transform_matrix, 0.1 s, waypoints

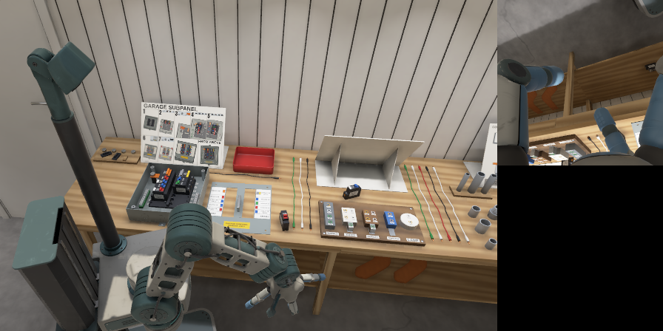R 459 -154 916, 19 22 -96, -5 98 21, 60, tips 0 -39 157, 124 0 138, 0 40 158, -124 0 138. Base. Camera 173 -675 1939, 22 73 -65, 96 -28 1
matrix: -0.980 -0.047 0.192 0.459 -0.005 0.976 0.217 -0.154 -0.197 0.212 -0.957 0.916; gripper: 0.060; thumb: 0.000 -0.039 0.157; index: 0.124 0.000 0.138; middle: 0.000 0.040 0.158; ring: -0.124 0.000 0.138
base: 0.000 0.000 0.000

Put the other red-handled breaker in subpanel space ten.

matrix: -0.998 0.027 0.049 0.499 0.032 0.993 0.114 -0.051 -0.045 0.115 -0.992 0.916; gripper: 0.061; thumb: 0.000 -0.040 0.157; index: 0.123 0.000 0.138
base: 0.000 0.000 0.001
